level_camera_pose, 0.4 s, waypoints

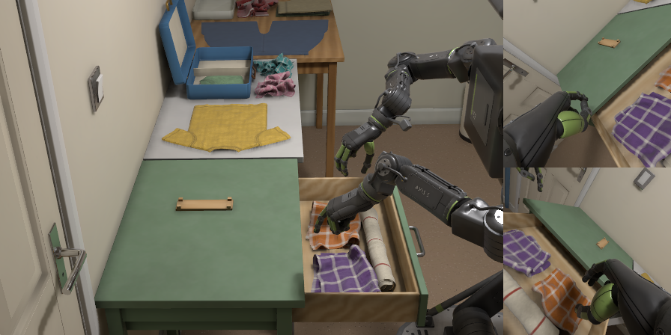R 259 969 1663, -10 99 -7, -96 -11 -26, 43, tips 15 18 125, 24 75 125, 6 76 125, -10 40 66, -21 39 60. L 184 939 1307, 0 100 0, 98 0 -19, 0, tips 32 -78 95, 28 -110 121, 5 -40 64, -10 -37 59, -22 -37 54. Base. Camera 1828, -2 50 87, 100 3 0
R565742666490599493404489474043t500500500i500500500m500500500r500500500l500500500 L546735577500600500598500481000t500500500i500500500m500500500r500500500l500500500 B500500500

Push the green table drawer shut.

R567741678489599497405489469043m499500500
